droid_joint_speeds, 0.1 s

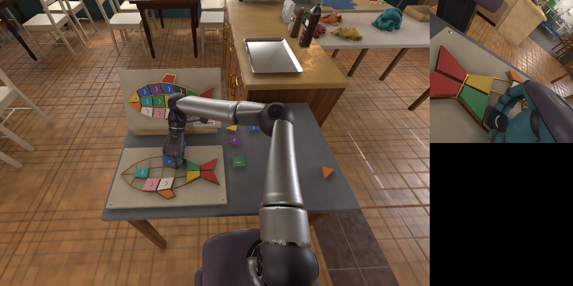R joints 7 78 74 71 -38 91 -111, 454 269 37, -1 2 -100, -98 21 1, 31, tips 15 23 124, 23 69 125, 6 70 125, -10 42 56, -22 41 51. Torso joints 625. Base. Head -3 52. Camera 18 151 704, 62 -3 -79, -5 -100 0

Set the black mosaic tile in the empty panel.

[0.02, 0.00, -0.01, 0.04, 0.00, -0.02, 0.01, 0.68, 0.000, -0.041, 0.000, -0.001, 0.030, 0.000, 0.000, 0.030, 0.000, 0.000, 0.000, 0.000, 0.000, 0.000, 0.000, 0.000, 0.000, 0.000, 0.00, 0.00, 0.00]
